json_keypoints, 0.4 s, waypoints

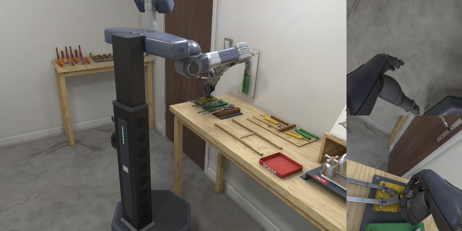R 520 26 897, 2 3 -100, 58 82 4, 2, tips 17 34 106, 18 59 108, 7 43 64, -10 41 57, -21 40 52. L 107 468 495, -9 -47 -88, -15 -87 48, 96, tips 15 12 123, 21 -106 124, 4 -106 125, -13 -107 122, -28 -104 102. Base. Camera -947 -1185 1612, 63 66 -41, 72 -69 0
{"right": {"points": [517.1, 22.9, 1016.7, 513.3, 17.3, 896.4, 526.0, 35.3, 897.2], "thumb": [17.3, 34.0, 105.7], "index": [18.2, 58.7, 108.0], "middle": [6.6, 43.4, 64.4], "ring": [-10.1, 41.1, 57.4], "little": [-21.1, 40.1, 52.0]}, "left": {"points": [118.2, 524.9, 600.7, 98.9, 418.2, 523.2, 115.8, 518.6, 467.5], "thumb": [15.1, 12.0, 123.1], "index": [21.1, -105.7, 124.2], "middle": [4.0, -106.2, 125.3], "ring": [-12.5, -106.9, 121.5], "little": [-28.1, -104.4, 102.2]}, "base": [0.0, 0.0, 0.000]}

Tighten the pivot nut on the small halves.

{"right": {"points": [514.9, 22.7, 1014.8, 509.8, 19.6, 894.5, 526.8, 30.0, 895.1], "thumb": [18.2, 39.8, 102.9], "index": [19.6, 50.8, 104.3], "middle": [6.6, 44.4, 62.8], "ring": [-10.0, 42.0, 56.6], "little": [-21.2, 41.3, 50.9]}, "left": {"points": [118.4, 524.7, 600.8, 99.1, 418.0, 523.4, 116.0, 518.3, 467.7]}, "base": [-0.2, -0.2, 0.000]}
